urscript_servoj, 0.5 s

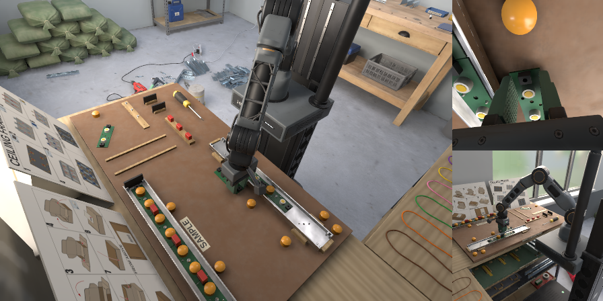R joints -32 42 99 0 39 -59, 462 254 34, 0 0 -100, 100 2 0, 30. Torso joints 540. Base. Camera 850 581 680, -50 -50 -71, -77 64 9
servoj([-0.5617, 0.7366, 1.7283, 0.0027, 0.6790, -1.0277])
rq_move(173)
set_torso([0.540])
set_base([0.000, 0.000, 0.0000])

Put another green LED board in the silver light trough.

servoj([-0.5605, 0.7338, 1.7344, 0.0082, 0.6680, -1.0331])
rq_move(254)
